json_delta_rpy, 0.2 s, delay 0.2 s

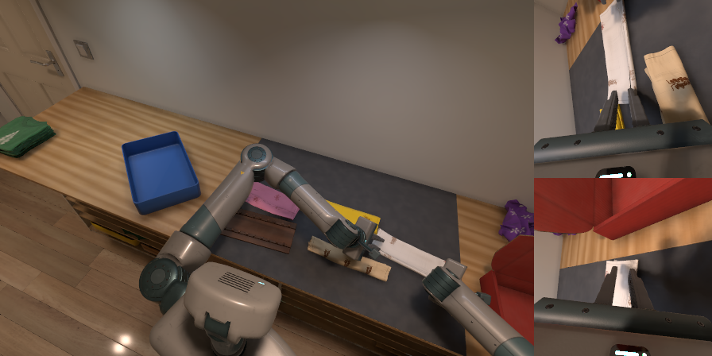R 643 -408 945, 64 -30 -71, -75 -7 -66, 24. L 623 -164 944, 62 -40 -67, -75 -7 -66, 22. Base. Camera -25 -127 1820, 55 38 -74, 60 -80 3

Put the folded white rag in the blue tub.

{"right": {"rotation": {"roll": 0.0, "pitch": 0.2, "yaw": 0.0}}}
